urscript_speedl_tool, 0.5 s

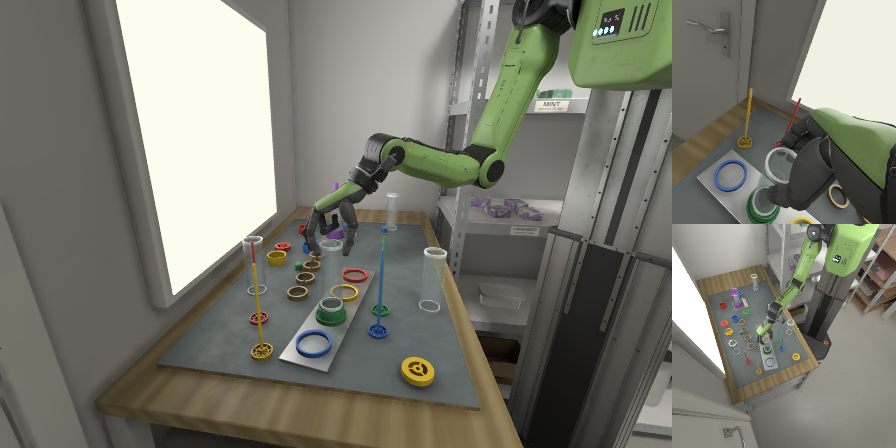R -9 240 554, -1 96 -29, -100 0 6, 39, tips 15 19 124, 23 73 125, 6 73 125, -10 43 55. Base. Camera 412, 0 32 95, 100 0 0

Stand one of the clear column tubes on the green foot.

speedl(in_tool([-0.004, 0.001, 0.016, 0.00, 0.01, 0.00]), a=5)
rq_move(192)
set_thumb([0.000, 0.004, -0.001])
set_index([0.000, -0.002, 0.000])
set_middle([0.000, 0.000, 0.000])
set_ring([0.000, 0.000, 0.000])
set_base([0.000, 0.000, 0.000])
